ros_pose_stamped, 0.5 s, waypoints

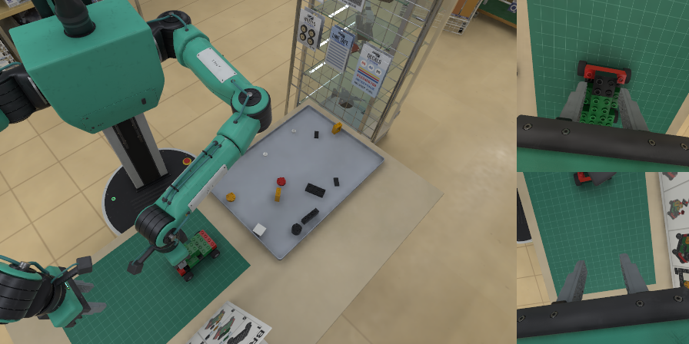R 645 -263 212, -4 26 -96, 99 16 1, 46. L 616 -74 92, 0 0 -100, -99 -15 0, 44. Base. Camera 977 -63 963, -45 32 -84, 56 83 1
right_pose: {position: {x: 0.6450, y: -0.2632, z: 0.2120}, orientation: {x: -0.644, y: -0.753, z: -0.089, w: 0.099}}
right_gripper: {position: 0.0457}
left_pose: {position: {x: 0.6156, y: -0.0739, z: 0.0918}, orientation: {x: -0.759, y: 0.652, z: -0.001, w: 0.001}}
left_gripper: {position: 0.0435}
base: {forward: 0.0000, left: 0.0000, turn_left: 0.000}

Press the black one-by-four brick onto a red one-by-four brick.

right_pose: {position: {x: 0.6448, y: -0.2626, z: 0.2122}, orientation: {x: -0.644, y: -0.754, z: -0.088, w: 0.099}}
left_pose: {position: {x: 0.6480, y: 0.0817, z: 0.1138}, orientation: {x: -0.753, y: 0.657, z: -0.002, w: 0.002}}
left_gripper: {position: 0.0305}
